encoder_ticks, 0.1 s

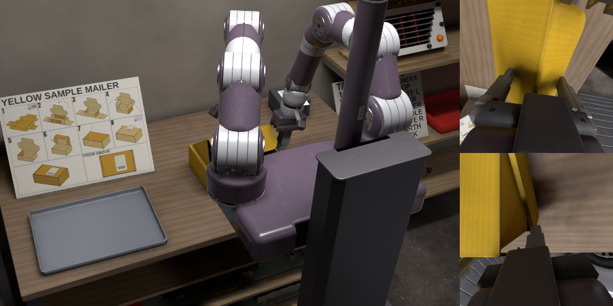R joints -1 30 52 77 25 23 -22, 432 -147 957, -1 16 -99, -1 -99 -16, 0. L joints -27 40 28 81 -4 28 -60, 458 -5 1005, 5 1 -100, -100 0 -5, 91. Torso joints 872. Base. Camera -860 650 2050, 72 -35 -60, -41 -91 3
2037,2392,2640,2921,2328,2309,1801,0,1742,2506,2365,2970,2006,2371,1368,91,872,0,0,2048

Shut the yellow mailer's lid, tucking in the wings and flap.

2084,2350,2633,2953,2253,2309,1767,0,1730,2486,2395,2990,1929,2299,1451,83,872,0,0,2048
